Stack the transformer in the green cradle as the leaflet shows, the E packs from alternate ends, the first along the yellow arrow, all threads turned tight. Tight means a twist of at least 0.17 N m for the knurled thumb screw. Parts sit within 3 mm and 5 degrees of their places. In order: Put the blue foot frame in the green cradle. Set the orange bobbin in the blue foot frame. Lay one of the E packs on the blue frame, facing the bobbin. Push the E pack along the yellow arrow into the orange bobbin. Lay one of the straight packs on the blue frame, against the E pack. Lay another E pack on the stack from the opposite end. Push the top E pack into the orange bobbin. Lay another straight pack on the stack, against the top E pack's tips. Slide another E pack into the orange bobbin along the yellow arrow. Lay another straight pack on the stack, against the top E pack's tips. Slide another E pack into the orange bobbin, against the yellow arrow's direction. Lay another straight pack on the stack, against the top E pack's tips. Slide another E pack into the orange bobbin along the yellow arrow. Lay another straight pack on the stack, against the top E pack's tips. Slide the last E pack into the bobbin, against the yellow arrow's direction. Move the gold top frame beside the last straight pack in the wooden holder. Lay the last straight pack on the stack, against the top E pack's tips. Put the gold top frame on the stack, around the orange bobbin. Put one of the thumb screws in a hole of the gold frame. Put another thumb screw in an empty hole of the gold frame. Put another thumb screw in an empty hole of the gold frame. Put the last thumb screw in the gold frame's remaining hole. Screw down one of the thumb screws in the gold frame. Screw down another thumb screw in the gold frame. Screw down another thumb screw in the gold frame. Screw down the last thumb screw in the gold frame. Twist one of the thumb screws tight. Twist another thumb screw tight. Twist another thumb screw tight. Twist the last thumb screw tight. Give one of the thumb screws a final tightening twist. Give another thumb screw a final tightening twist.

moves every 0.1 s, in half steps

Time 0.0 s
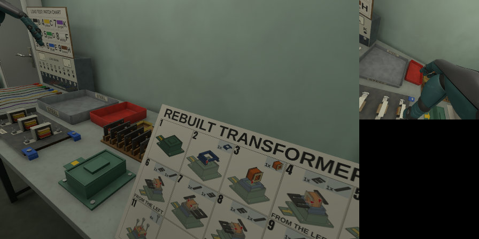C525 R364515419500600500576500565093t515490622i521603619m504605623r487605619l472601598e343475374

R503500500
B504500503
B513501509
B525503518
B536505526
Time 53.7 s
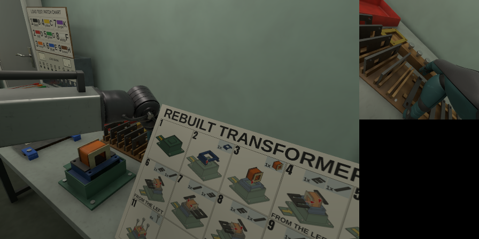C525 R489590382500600500543500590093t515490622i523604619m506605623r491531578l482532570e460539340

R501524502
R501520502
R500512500
R500506500
hold
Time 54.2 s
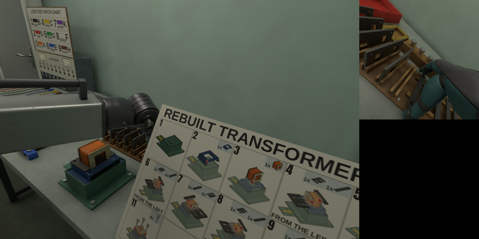C525 R489594382500600500543500590093t515490622i523604619m506605623r491531578l482532570e460543340

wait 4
R500498500
hold
hold
hold
Rt501504500i499502499m498497500
hold
Rt501504500m498497500
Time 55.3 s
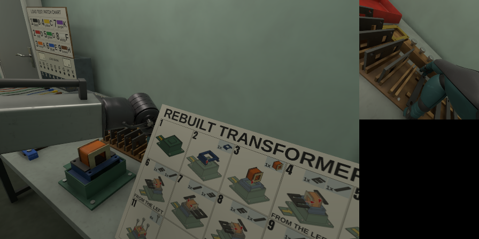C525 R489594382500600500543500590093t515493622i523606618m504602623r491531578l482532570e460542340

Rt501503500i500502499m499497500
Ri500502499
Rt500504500i500502499m500496500
Rt500505500i500504498m500494500
Ri500505498
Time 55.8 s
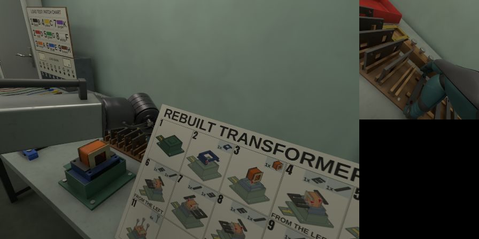C525 R489594382500600500543500590093t516495622i523609617m504602622r491531578l482532570e460543340

Rt499504501i501505498m501495501
Rt498503501i501505498m501496501
Rt497503501i500502499m501497501
hold
hold
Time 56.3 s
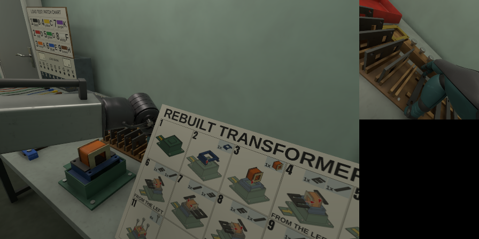C525 R489594382500600500543500590093t514495622i523614614m504603623r491531578l482532570e460542340

R500496500
R499488498
R494470494
R488454484
R478438471
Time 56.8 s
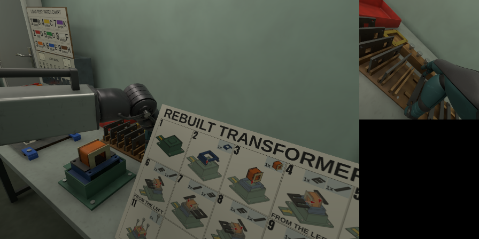C525 R488588381500600500543500590093t514495622i523614614m504603623r491531578l482532570e459537338

R470430459
R459444445499502503500
R451466436
R444484428
R440498422
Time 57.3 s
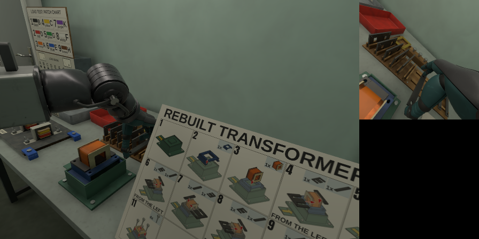C525 R474575362500600500544500590093t514495622i523614614m504603623r491531578l482532570e446526323

R439504420
R440504424
R444508443
R454512463
R469512484
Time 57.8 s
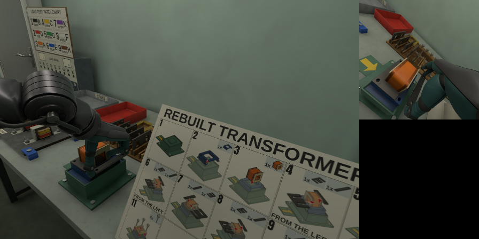C525 R459577346500600500544500590093t514495622i523614614m504603623r491531578l482532570e430528306

R483510499
R493506504
hold
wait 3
R499502503
R498502504
